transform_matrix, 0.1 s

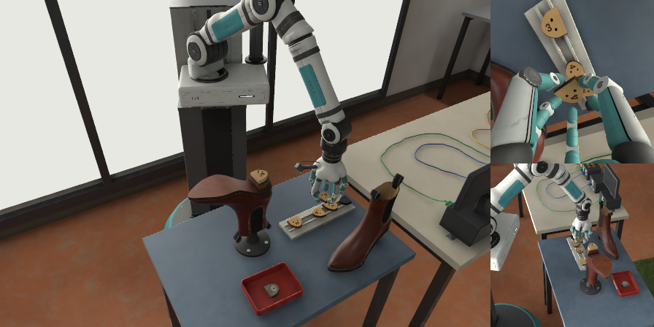R 469 373 117, 0 0 -100, -59 81 0, 51, tips 0 -34 146, 26 -7 151, 20 27 147, -20 27 147, -26 -6 150. Base. Camera 1348 49 951, -79 5 -62, 7 100 0
matrix: -0.810 -0.587 0.003 0.469 -0.587 0.810 -0.001 0.373 -0.002 -0.003 -1.000 0.117; gripper: 0.051; thumb: 0.000 -0.034 0.146; index: 0.026 -0.007 0.151; middle: 0.020 0.027 0.147; ring: -0.020 0.027 0.147; little: -0.026 -0.006 0.150
base: 0.000 0.000 0.000

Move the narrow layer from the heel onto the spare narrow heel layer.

matrix: -0.820 -0.572 -0.014 0.466 -0.572 0.820 0.016 0.370 0.002 0.021 -1.000 0.095; index: 0.012 -0.005 0.146; ring: -0.020 0.027 0.146; little: -0.012 -0.004 0.145
